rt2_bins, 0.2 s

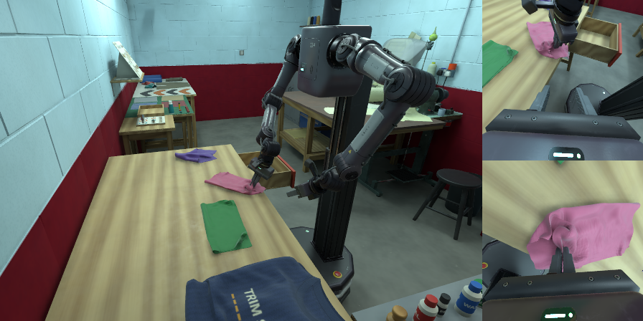R 378 47 823, 31 -21 -93, 66 -66 37, 2. L 263 257 888, 27 -74 -62, -94 -35 0, 50. Base. Camera 689 1115 1463, -21 -88 -42, -97 23 0

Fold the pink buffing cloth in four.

0 122 125 135 115 123 149 255 128 128 128 128 128 128 139 128 128 128
